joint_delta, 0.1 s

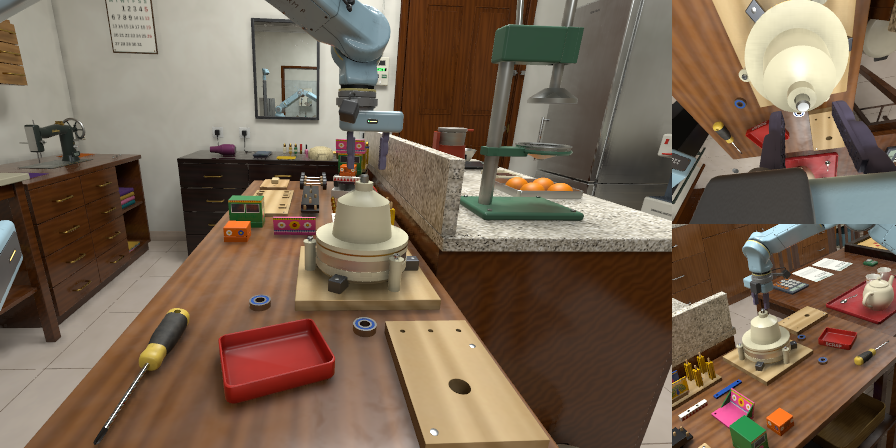R joints 12 50 11 67 -31 76 -81, 697 -70 226, -1 0 -100, 86 -51 -1, 44. Torso joints 583. Base. Camera 323 -576 312, 53 79 -31, 84 -55 2

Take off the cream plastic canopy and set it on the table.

R500510500508504478510500 B500500500
